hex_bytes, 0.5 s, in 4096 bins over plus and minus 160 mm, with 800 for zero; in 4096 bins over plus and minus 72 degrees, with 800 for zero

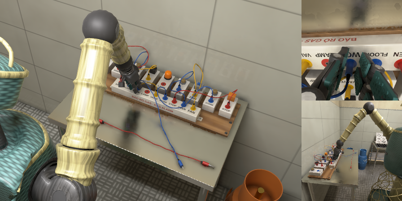R -33 1264 1299, 24 94 23, -69 0 72, 23. Base. Camera 2198, 3 72 69, 100 -4 0

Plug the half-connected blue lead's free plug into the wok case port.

8097D43AB81681D7E8B65800800800
